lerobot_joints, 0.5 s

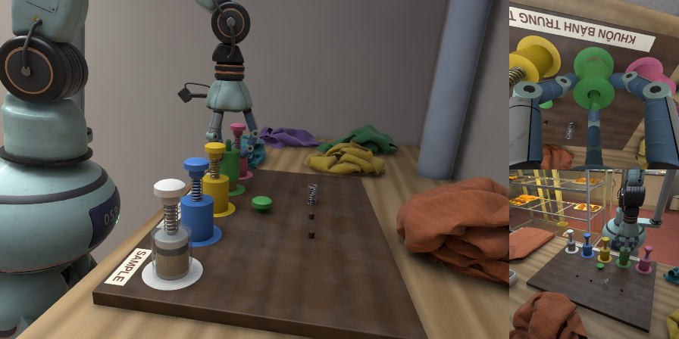R joints -3 6 132 0 36 -57, 330 19 107, -1 0 -100, 50 87 0, 46, tips 0 -31 146, 27 15 146, -28 16 146. Torso joints 294. Base. Camera 368 -687 297, 3 95 -31, 100 -2 4
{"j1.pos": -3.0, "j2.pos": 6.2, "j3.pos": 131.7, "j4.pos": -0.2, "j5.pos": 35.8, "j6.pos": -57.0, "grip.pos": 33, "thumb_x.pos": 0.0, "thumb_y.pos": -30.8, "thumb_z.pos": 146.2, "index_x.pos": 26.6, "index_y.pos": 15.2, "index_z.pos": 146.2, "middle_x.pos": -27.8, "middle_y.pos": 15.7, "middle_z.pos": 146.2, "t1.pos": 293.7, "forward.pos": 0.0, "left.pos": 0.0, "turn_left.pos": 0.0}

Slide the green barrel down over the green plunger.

{"j1.pos": -3.0, "j2.pos": 10.1, "j3.pos": 132.9, "j4.pos": -0.2, "j5.pos": 30.6, "j6.pos": -57.0, "grip.pos": 22, "thumb_x.pos": 0.0, "thumb_y.pos": -20.3, "thumb_z.pos": 142.8, "index_x.pos": 12.6, "index_y.pos": 7.1, "index_z.pos": 141.0, "middle_x.pos": -14.4, "middle_y.pos": 8.3, "middle_z.pos": 141.6, "t1.pos": 293.7, "forward.pos": -0.1, "left.pos": 0.0, "turn_left.pos": 0.0}
